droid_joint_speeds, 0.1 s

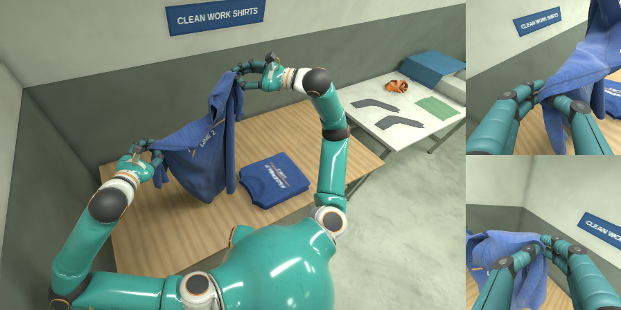R joints 119 64 -31 95 81 -77 102, 462 -96 748, 80 57 -19, 59 -71 38, 0, tips 0 -9 146, 12 3 147, -12 4 148. L joints 75 79 5 121 -90 77 -79, 418 207 606, 80 -54 -25, -60 -72 -34, 0, tips 0 6 146, 12 -5 147, -12 -4 148. Torso joints 476. Base. Camera -76 219 1099, 56 -33 -76, -47 -88 4

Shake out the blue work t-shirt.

[-0.01, 0.01, -0.09, 0.07, 0.02, -0.13, -0.22, 1.00, 0.000, 0.000, 0.000, 0.000, 0.000, 0.000, 0.000, 0.000, 0.000, 1.02, 0.13, -0.70, -0.42, -0.10, 0.48, -0.22, 1.00, 0.000, 0.000, 0.000, 0.000, 0.000, 0.000, 0.000, 0.000, 0.000, 0.000, 0.000, 0.000, 0.00]
